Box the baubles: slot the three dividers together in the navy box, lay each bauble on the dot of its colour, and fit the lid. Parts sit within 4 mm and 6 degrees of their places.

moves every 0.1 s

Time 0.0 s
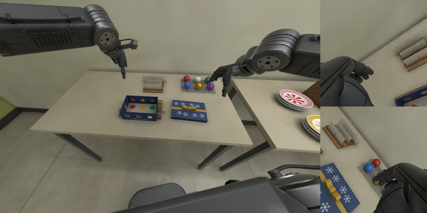C549 R561572336500600500481500598081t513490603i518589604m503590605r489590602l476588586e621526261 L461564355500600500518500402081t513510603i518411604m503410605r489410602l476412586e412516277

R499499499 L499499499
hold
Ri501500500r500491501l500498501
Rm501500500r500464495l502480506
Ri502500500m502500500r502447472l505455497
R500499498r502458456l506449473
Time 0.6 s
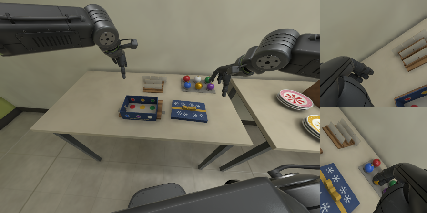C549 R561572337500600500482500598081t513490603i519589604m504590605r490551595l478564591e620526261 L461564355500600500518500402081t513510603i518411604m503410605r489410602l476412586e412516277

Rr502482464l503470461
Rl502491469
Rl500500489
Rr500500496l501500496
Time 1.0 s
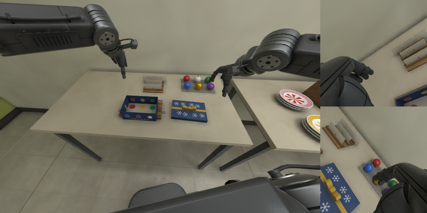C549 R561572336500600500482500598081t513489603i520589604m505590605r491533559l482532552e621526261 L461564355500600500518500402081t513510603i518411604m503410605r489410602l476412586e412516277

Rr500500498
Rr500500498 Li501500500r500509501l500502501
Rl500500499 Lm501500500r500536496l502520506
Li502500500m502500500r502553473l505545497
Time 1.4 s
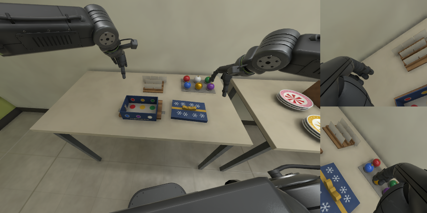C549 R561572336500600500482500598081t513489603i520589604m505590605r492533556l482533550e621526261 L461564355500600500518500402081t513510603i518411604m504410605r489425603l477419589e412516277

Lr502542457l506551473
Lr502519463l503530461
Lr501503482l502509469
Ll500500489
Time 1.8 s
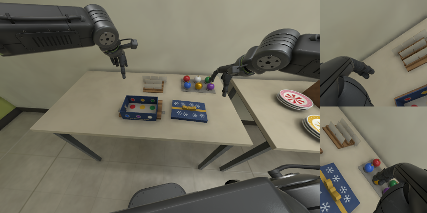C549 R561572336500600500482500598081t513489603i520589604m505590605r492533556l482533550e621526261 L461564355500600500518500402081t513511603i520411604m505410605r492467560l482467554e412516277

Lr500499496l500500496
B503497502
B512490509
B524480517
